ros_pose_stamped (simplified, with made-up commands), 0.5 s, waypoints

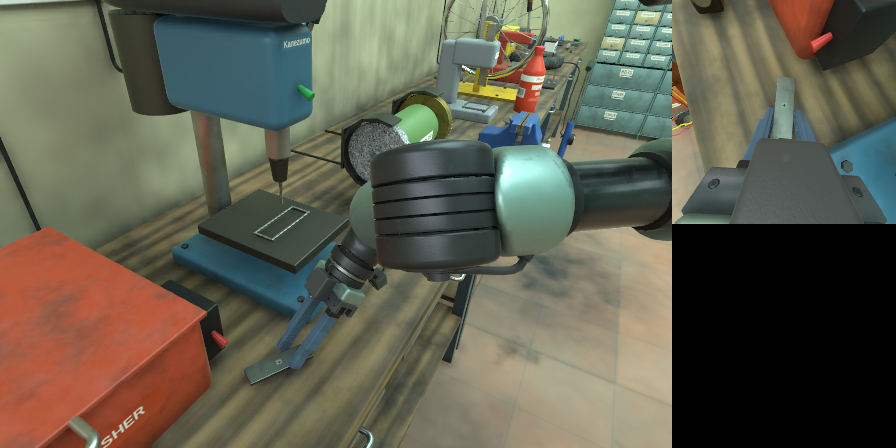R 443 -209 823, 60 19 -78, 30 -95 0, 29. Camera 482 207 1312, -20 -82 -54, -97 23 2
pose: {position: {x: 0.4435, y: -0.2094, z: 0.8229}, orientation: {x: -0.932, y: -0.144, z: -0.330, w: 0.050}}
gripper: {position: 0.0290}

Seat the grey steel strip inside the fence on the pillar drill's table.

pose: {position: {x: 0.4134, y: -0.2419, z: 0.9077}, orientation: {x: -0.930, y: -0.174, z: -0.316, w: 0.072}}
gripper: {position: 0.0000}
